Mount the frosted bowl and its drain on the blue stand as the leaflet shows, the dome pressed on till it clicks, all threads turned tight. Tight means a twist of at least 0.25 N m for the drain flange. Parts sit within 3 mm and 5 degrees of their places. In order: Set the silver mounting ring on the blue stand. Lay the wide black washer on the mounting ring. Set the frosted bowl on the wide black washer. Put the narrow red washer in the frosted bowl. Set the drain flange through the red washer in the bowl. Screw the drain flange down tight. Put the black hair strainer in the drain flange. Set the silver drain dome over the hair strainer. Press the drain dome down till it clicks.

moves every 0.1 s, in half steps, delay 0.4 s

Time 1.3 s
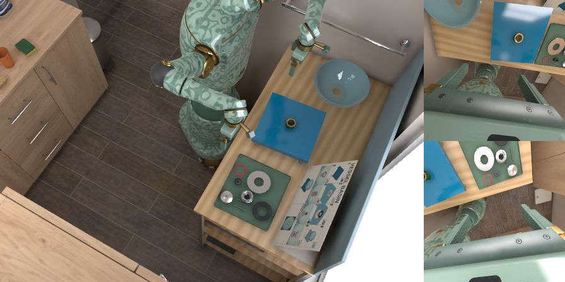C566 R524863420500600500447501415110e460807453 L595856501500600500447499415110e610813571

hold
B500499499
B500495496
B501490493
R497500498 L497500498 B501485489
B501480486
B501475482
B501471479
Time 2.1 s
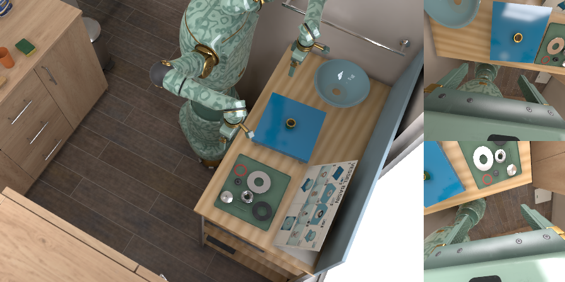C566 R523863419500600500447500415110e459807453 L594856499499600499447499415110e610813570

B501467476
B501463474
B501459471
B501456468
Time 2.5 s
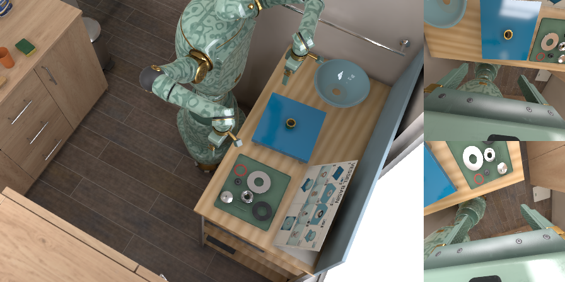C566 R511863411500600500443500418110e450806448 L587857487499600500443499418110e606813558

B501454466
B501451464
B501450463
B501448462
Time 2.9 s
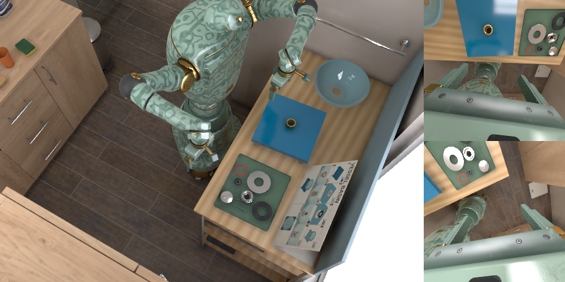C566 R490863397500600500436501423110e433806440 L572857467499600500436499423110e597813537

L499498502 B501446461
B501446461
B501445461
B502447462
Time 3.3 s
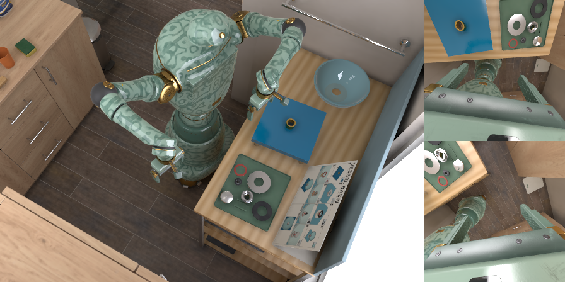C566 R461863382500600500428501430110e410807431 L550857443499600500428499431110e583813511

B502447461
B501448462
B501449464
B501453466
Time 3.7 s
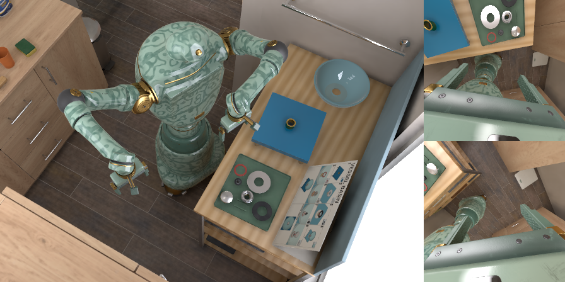C566 R427863369501600500421501439110e383807424 L522857420499600500420500439110e564813483

B501455467
B501458469
B501462472
B501465475
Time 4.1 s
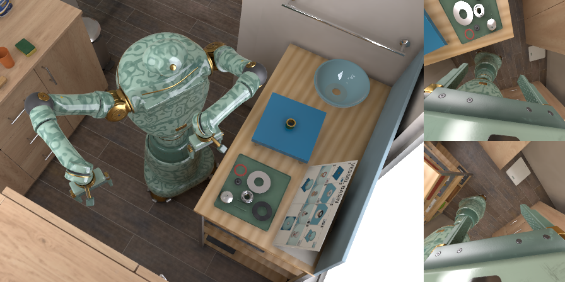C566 R394863361501600500414501449110e356807421 L495856400500600500414500449110e543813459

B501469478
B501474481
B501478484
B501482487
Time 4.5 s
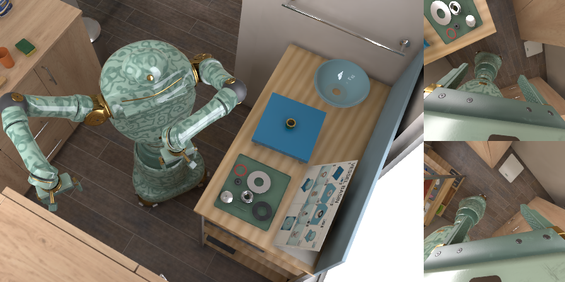C566 R368863358501600500410501456110e334807420 L471857388500600500410500457110e524813441

B501488491
B500493495
hold
hold
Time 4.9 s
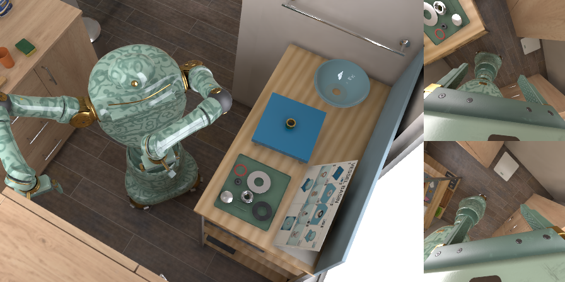C566 R352863357501600500408501461110e320807421 L456856381500600500408500462110e510813430

hold
hold
hold
hold
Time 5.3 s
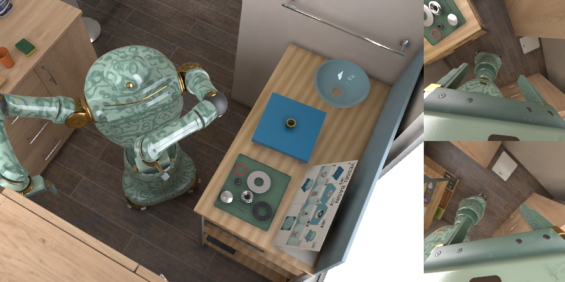C566 R347863356501600500407501463110e315807421 L452857379500600500407500463110e506813427

hold
L525518507500496500500
L554536512500492500500
L575550515500486500500
L582554518500480500500
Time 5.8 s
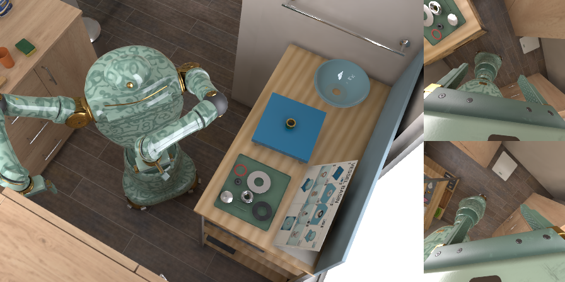C566 R348863357501600500407501463110e316806421 L453856380499600500407500463110e506813427

L584556519500476500500
L582556518500474500500
L582558518500474500500
L582558518501474498500
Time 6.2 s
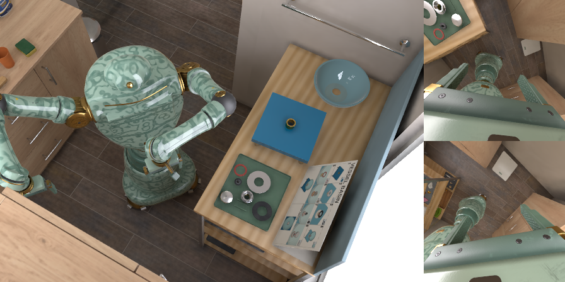C566 R348863357501600500407501463110e316807421 L462863381500600500410499457110e516817429

L584556519501474498500
L582556518500474500500
L582558518500474500500
L584558519501474498500
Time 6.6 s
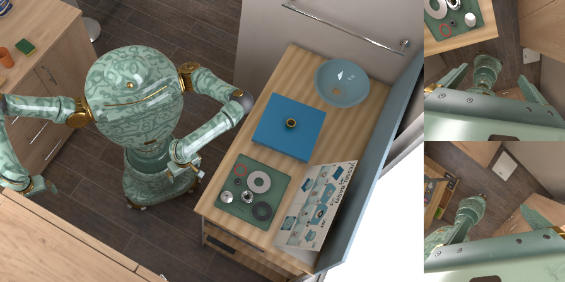C566 R348863357501600500407501463110e316807421 L480876385499600499419499441110e532825436

L585556518501474498500
L583554516500476500500
L582558518498476499500
L582558518500474497500
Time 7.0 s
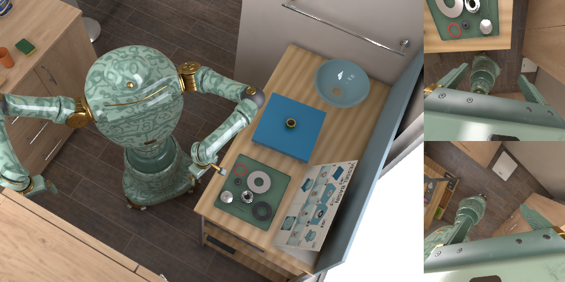C566 R348863357501600500407501463110e316807421 L498889389499600500432499426110e544833445

L582556518501474498500
L582556515500474500500
L583558516500474500500
L582558518498474499500
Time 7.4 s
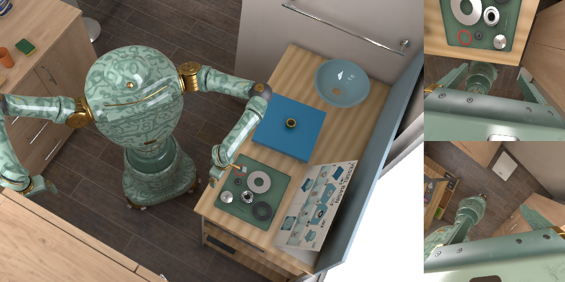C566 R348863357501600500407501463110e316807421 L517901393499600500448499415110e552841455

L582556518500476497500
L582556518501478498500
L578556517500484500500
L572556515498490499500
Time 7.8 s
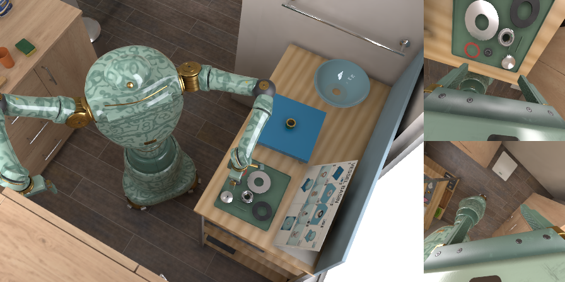C566 R348863357501600500407501463110e316807421 L532913396499600500463500407110e557848464

L553550510498494499500
L532544507
L515526504
hold
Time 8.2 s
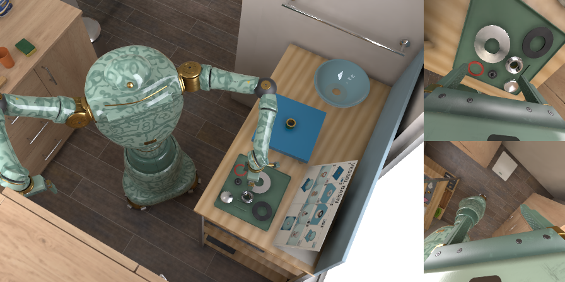C566 R348863357501600500407501463110e316807421 L552927400500600500481500402110e559854470

L500498500
hold
hold
hold
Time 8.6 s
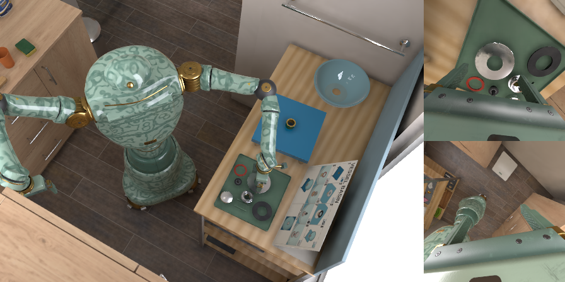C566 R348863357501600500407501463110e316807421 L561936402500600500483500401110e559858470

L520512497
L538528494
L532540494
L518542496
L507538500
L502534501
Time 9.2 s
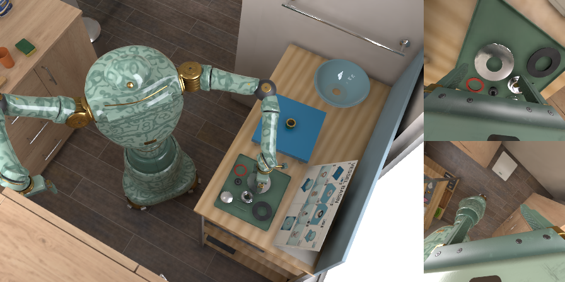C566 R348863357501600500407501463110e316806421 L562937401500600500484500401110e559859470

L500528500
L497522500
L485512503
L472504506
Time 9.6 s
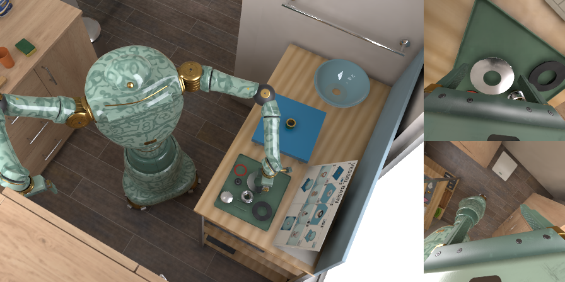C566 R348863357501600500407501463110e316807421 L567946400500600500483500401110e558863467

L468498508
L472498506
hold
L494500501
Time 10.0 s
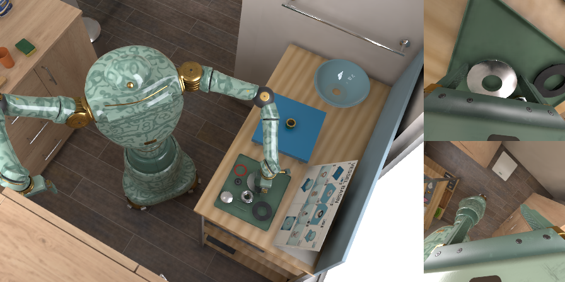C566 R348863357501600500407501463110e316807421 L566951401500600500484500401110e558865466

hold
L499498502502500501485
L500498500
hold
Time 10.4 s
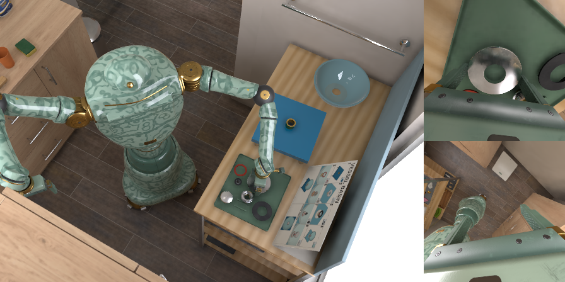C566 R348863357501600500407501463110e316806421 L561951402500600500484500401110e558865467

hold
hold
hold
L500470503
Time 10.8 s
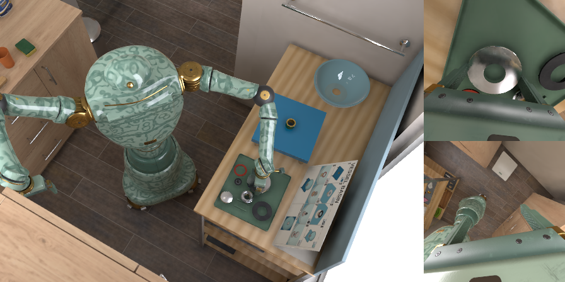C566 R348863357501600500407501463110e316806421 L561951402500600500484500401107e558865467

L505438509
L516422528500496500500
L528424552500490500500
L539430568500484500500
L543440576500480500500
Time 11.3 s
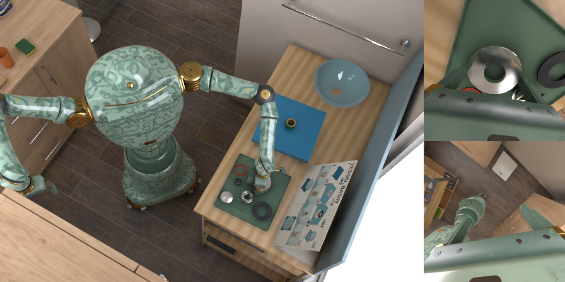C566 R348863356501600500407501463110e316807421 L561947402500600500483500401108e559864467

L546450581500478500500
L548458585500476500500
L548464588501474498500
L550470589501474498500
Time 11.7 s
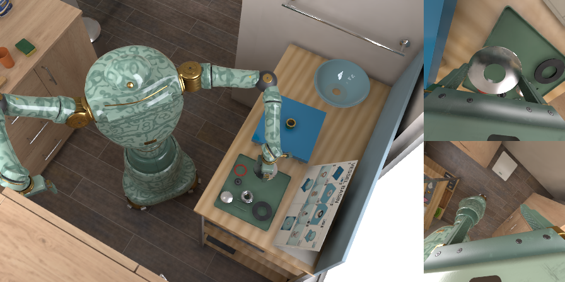C566 R348863357501600500407501463110e316806421 L567931413500600500492500400108e561858481

L550474592503474500500
L552474593502474501500
L550476589500476500500
L548478585501478498500
